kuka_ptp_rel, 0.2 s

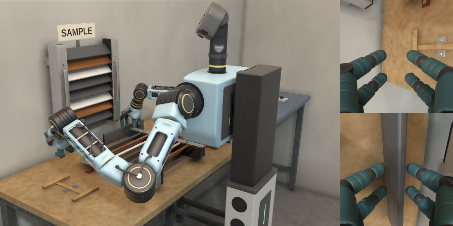R joints 59 29 -59 66 47 -72 32, 661 -219 47, 40 -1 -92, 92 -1 40, 26, tips 19 -22 131, 19 21 131, -19 21 131, -19 -21 131. L joints -17 48 38 120 82 -76 -5, 458 385 190, 64 -40 -65, -71 -1 -70, 26, tips 19 21 131, 19 -21 131, -19 -21 131, -19 21 131. Torso joints 700. Base. Camera -559 1192 694, 54 -79 -29, -82 -57 1

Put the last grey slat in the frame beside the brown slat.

R: GRIP(18.3)
R: SET_thumb({thumb_x 0.0, thumb_y 4.0, thumb_z 0.0})
R: SET_index({index_x 0.0, index_y -5.4, index_z 0.1})
R: SET_middle({middle_x 0.0, middle_y -4.6, middle_z 0.1})
R: SET_ring({ring_x 0.0, ring_y 4.1, ring_z 0.1})
L: GRIP(25.7)
